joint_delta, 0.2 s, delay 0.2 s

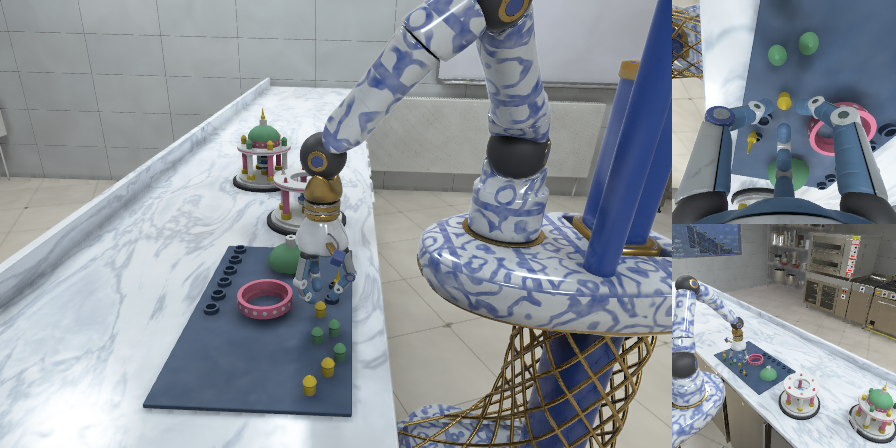R joints -58 37 -43 120 41 38 -1, 422 152 59, 0 0 -100, 98 -19 0, 29, tips 0 -23 146, 19 11 146, -20 11 146. Torso joints 582. Base. Camera 389 849 509, 1 -91 -41, -100 -2 2

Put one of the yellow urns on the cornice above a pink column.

R532532538494528476473501t500500500i500500500m500500500
